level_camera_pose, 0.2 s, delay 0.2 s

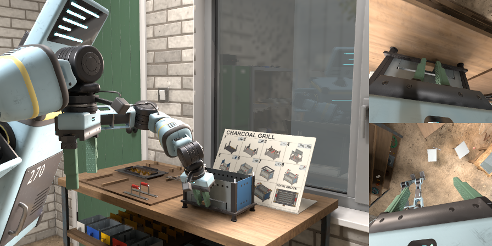R -196 177 700, 1 100 0, -4 0 -100, 110. L 67 430 1292, 23 91 33, -80 -1 60, 23. Base. Camera 482, 0 11 99, 100 0 0
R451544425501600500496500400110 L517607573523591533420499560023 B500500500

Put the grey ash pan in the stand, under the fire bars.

L517607573524591534420499560069
